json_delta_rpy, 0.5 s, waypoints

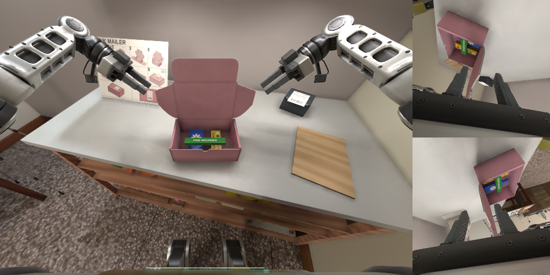R 565 -210 212, -5 70 -71, -99 8 15, 50. L 566 212 210, -6 -71 -71, 99 7 -15, 49. Base. Head 0 49. Camera 118 0 454, 66 0 -75, 0 -100 0

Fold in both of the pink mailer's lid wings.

{"right": {"position": {"x": -6.0, "y": 46.4, "z": -46.3}, "rotation": {"roll": -0.1, "pitch": -2.3, "yaw": 0.1}, "grip": 0.32}, "left": {"position": {"x": -7.1, "y": -46.5, "z": -44.7}, "rotation": {"roll": 0.1, "pitch": -2.2, "yaw": -0.1}, "grip": 0.33}, "base": {"forward": 0.1, "left": 0.0, "turn_left": 0.0}}
